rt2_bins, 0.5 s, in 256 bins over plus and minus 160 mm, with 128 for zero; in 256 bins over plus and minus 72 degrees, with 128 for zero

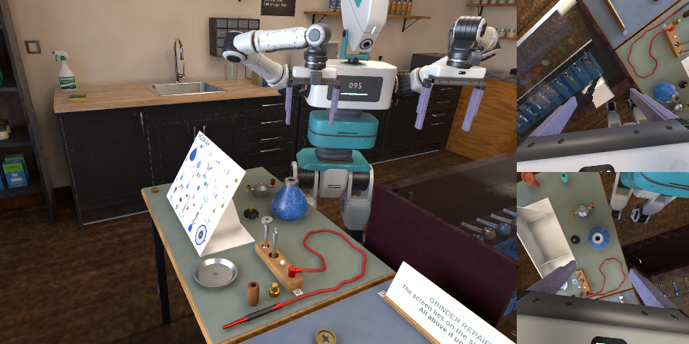R 392 -199 384, 0 0 -100, 0 100 0, 128. L 504 170 416, 0 0 -100, 0 -100 0, 128. Base. Camera 1461 -375 687, -91 2 -42, 0 100 3

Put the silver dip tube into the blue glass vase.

0 128 127 128 128 128 128 0 128 127 128 128 128 128 0 143 126 106
